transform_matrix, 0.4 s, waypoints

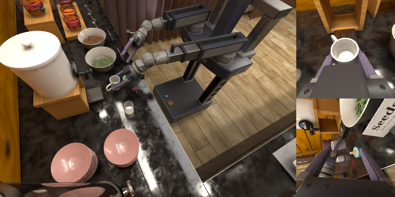R 668 -38 99, 79 49 -37, -33 -17 -93, 80. L 798 102 65, 85 -6 -52, -8 -100 0, 53. Camera 868 594 715, -28 -43 -86, -90 43 8
right matrix: 0.520 -0.335 0.786 0.668 -0.854 -0.170 0.492 -0.038 -0.032 -0.927 -0.374 0.099; gripper: 0.080
left matrix: 0.518 -0.076 0.852 0.798 -0.043 -0.997 -0.063 0.102 0.854 -0.004 -0.520 0.065; gripper: 0.053

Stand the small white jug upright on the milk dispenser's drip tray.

right matrix: 0.519 -0.337 0.785 0.668 -0.854 -0.171 0.491 -0.038 -0.031 -0.926 -0.376 0.100
left matrix: 0.518 -0.076 0.852 0.807 -0.043 -0.997 -0.063 0.102 0.854 -0.004 -0.519 0.065; gripper: 0.044
